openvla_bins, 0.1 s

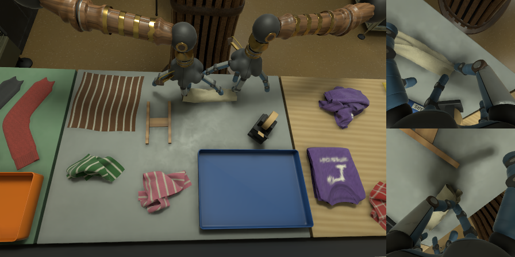R -24 -163 867, 2 37 93, 17 -91 37, 0, tips 0 3 170, 139 0 161, -1 20 179, -140 0 160. L 182 -194 891, -16 42 90, 16 -88 44, 26, tips 0 25 179, 140 0 161, 0 -20 179, -140 0 161. Base. Camera 800, 7 -37 -93

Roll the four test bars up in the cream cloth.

128 128 128 128 128 128 0 128 128 128 128 128 128 128 128 128 128 128 128 128 128 128 128 128 128 33 128 128 128 128 128 128 128 128 128 128 128 128 128 128 128
